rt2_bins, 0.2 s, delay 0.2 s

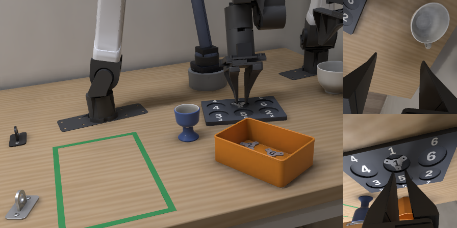R 189 -14 827, 34 -13 -93, 37 93 1, 17. L 266 169 954, -7 4 -100, -1 100 4, 75. Camera 945 -476 1178, -86 33 -40, 39 92 -7

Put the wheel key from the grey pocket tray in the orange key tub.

0 127 127 125 129 128 128 197 128 128 128 128 128 128 0
